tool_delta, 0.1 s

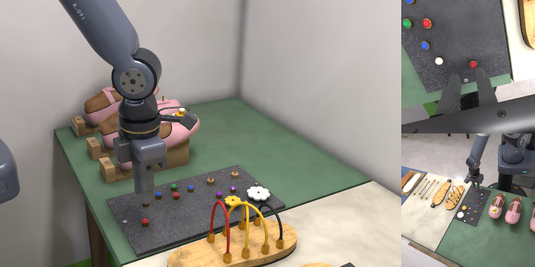R -93 430 631, 1 100 0, 48 0 -88, 24. Camera 508, 1 44 90, 100 -2 0

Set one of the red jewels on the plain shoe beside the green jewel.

R496506527499500500500
